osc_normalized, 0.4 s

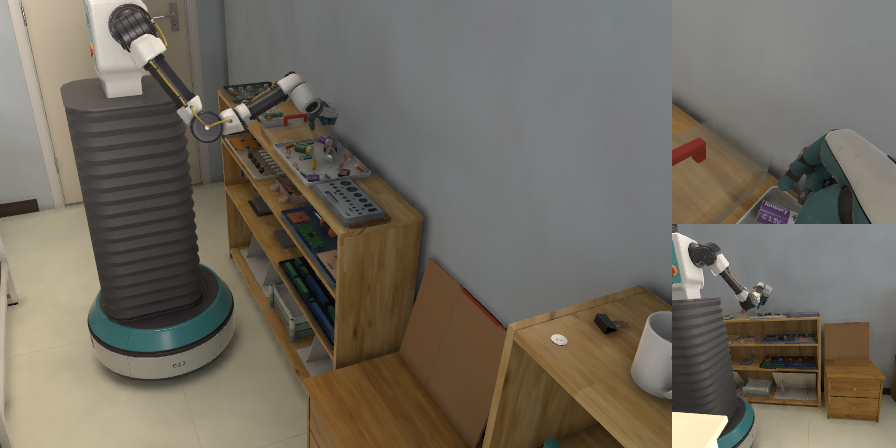R 572 -233 957, 5 47 -88, 93 30 21, 19, tips 15 23 125, 15 71 126, 6 43 75, -10 40 66, -22 39 60. Base. Camera -223 -2069 1723, 37 78 -50, 91 -42 3

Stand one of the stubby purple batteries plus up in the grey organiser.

[0.184, -0.028, -0.276, -0.009, 0.004, 0.022, 0.59, 0.000, 0.000, 0.000, 0.000, 0.000, 0.000, 0.000, 0.000, 0.000, 0.000, 0.000, 0.000, 0.000, 0.000, 0.000, 0.000, 0.000, 0.000]
